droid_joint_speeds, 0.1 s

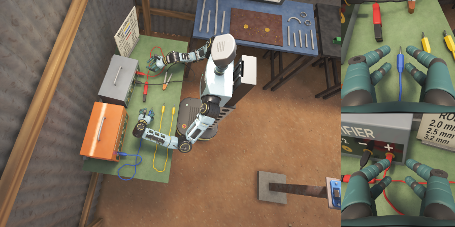R joints 13 18 -29 133 -4 -87 120, 510 -121 934, 82 7 -57, 9 -100 1, 26, tips 19 -21 131, 19 21 131, -19 21 131, -19 -21 131. L joints 26 46 -14 89 101 -97 14, 463 230 890, -8 -78 -63, -99 11 -1, 26, tips 19 21 131, 19 -21 131, -19 -21 131, -19 21 131. Torso joints 639. Base. Camera 306 642 2204, 0 -31 -95, -99 -14 5

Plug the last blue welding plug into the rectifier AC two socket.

[0.00, 0.00, 0.00, 0.00, 0.00, 0.00, 0.00, 0.77, 0.000, 0.000, 0.000, 0.000, 0.000, 0.000, 0.000, 0.000, 0.000, 0.000, 0.000, 0.000, -0.03, -0.01, -0.01, -0.09, -0.03, 0.02, -0.11, 0.76, 0.000, 0.000, 0.000, 0.000, 0.000, 0.000, 0.000, 0.000, 0.000, 0.000, 0.000, 0.000, 0.000, 0.000, 0.000, 0.00]
